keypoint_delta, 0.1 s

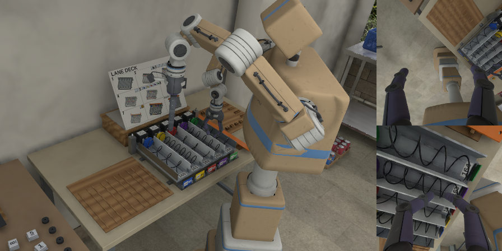R 207 978 1426, 0 100 0, 87 0 -49, 21, tips 0 -19 146, 0 18 147. L 3 610 985, 0 100 0, 3 0 100, 126, tips 0 75 146, 0 -74 147. Base. Camera 1105, 5 55 83, 100 -9 0

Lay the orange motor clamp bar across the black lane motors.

R501499535468501503531501497t500485500i500516500 L500500500 B500500500
